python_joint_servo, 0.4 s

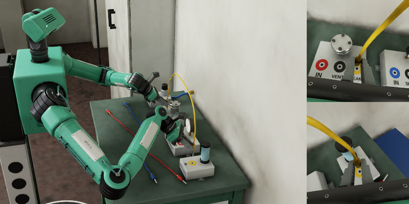R joints 47 51 -51 117 -158 91 71, 643 -330 142, 67 -29 -68, -40 -92 0, 14. L joints 54 28 -63 114 -161 90 64, 641 79 140, 74 -3 -68, -4 -100 0, 14. Torso joints 665. Base. Camera 151 -1611 1103, 21 85 -48, 97 -25 0
right.servo_j([0.818, 0.886, -0.884, 2.037, -2.754, 1.580, 1.242])
right.gripper.move(0.014)
left.servo_j([0.946, 0.483, -1.096, 1.986, -2.809, 1.569, 1.112])
left.gripper.move(0.014)
torso.move(0.665)
base.move(0.000, 0.000, 0.000)

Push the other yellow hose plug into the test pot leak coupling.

right.servo_j([0.775, 0.868, -0.909, 2.012, -2.809, 1.540, 1.268])
right.gripper.move(0.000)
left.servo_j([0.917, 0.469, -1.118, 1.956, -2.847, 1.534, 1.126])
left.gripper.move(0.000)
